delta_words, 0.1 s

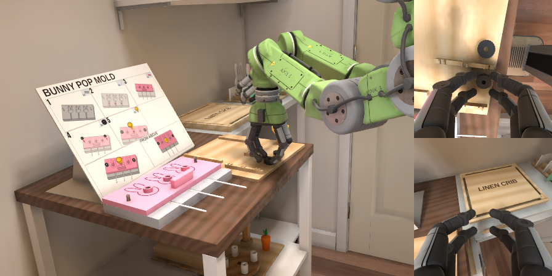R 112 273 1330, -52 67 53, 72 1 70, 23, tips 18 -20 147, 18 19 146, -18 20 147, -18 -20 146. L 135 364 974, -1 100 0, 86 1 -50, 22, tips 18 19 146, 18 -19 146, -18 -19 147, -18 19 146. Base. Camera 396, -2 30 95, 100 7 0

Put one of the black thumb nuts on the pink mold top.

R right 0 open 1i500500500m500500500r500500500 L down 7 tipaway 0 close 7t500496500i500505500m500505500r500496500 B500500500
